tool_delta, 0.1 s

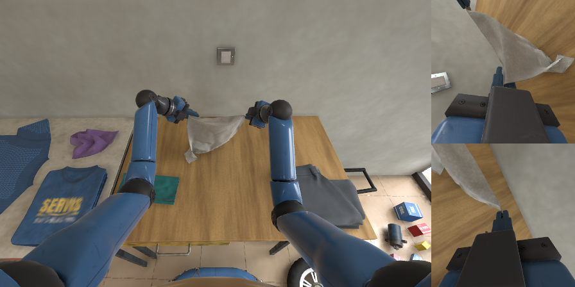R 145 580 605, -26 72 64, 29 -58 76, 2. L -91 580 610, 64 67 37, -58 74 -34, 6. Base. Head 0 52. Camera 1656, 0 79 62, 100 0 0

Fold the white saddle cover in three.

R485477503500500500499 L518517513500500500496 B500500500 E499500
